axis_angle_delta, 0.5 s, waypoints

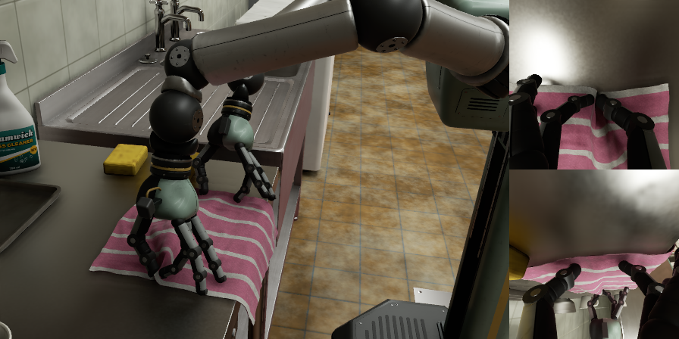R 560 345 23, 11 58 -81, -98 19 -1, 53, tips 0 -28 145, 23 102 129, 0 43 147, -23 100 131. L 596 606 22, 5 29 -96, 99 -17 0, 0, tips 0 11 143, 23 -78 145, 0 -7 143, -23 -89 140. Camera 381 1247 529, 11 -89 -45, -99 -14 4

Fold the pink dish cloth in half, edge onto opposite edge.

right position: 0.0 0.0 -0.2; rotation: -0.93 0.05 0.37 0.7; gripper: 6.1; thumb: 0.0 -1.6 -0.1; index: 0.0 0.0 0.0; middle: 0.0 -0.7 0.0; ring: 0.0 0.3 -0.3
left position: 2.3 -0.5 0.0; rotation: -0.12 -0.95 0.27 0.4; thumb: 0.0 -0.5 -0.2; index: 0.0 0.0 0.0; middle: 0.0 0.8 -0.3; ring: 0.0 0.2 0.1
